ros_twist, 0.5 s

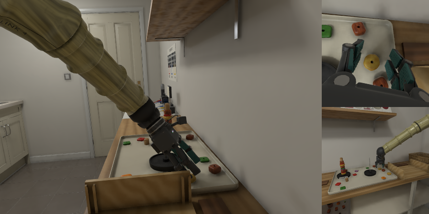R 867 -205 53, 57 -26 -78, -41 -91 0, 63. Camera 656 -751 343, 22 96 -17, 97 -24 -5

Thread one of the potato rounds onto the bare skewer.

twist: {linear: {x: -0.004, y: 0.001, z: -0.025}, angular: {x: 0.01, y: 0.02, z: 0.04}}
gripper: {position: 0.063}
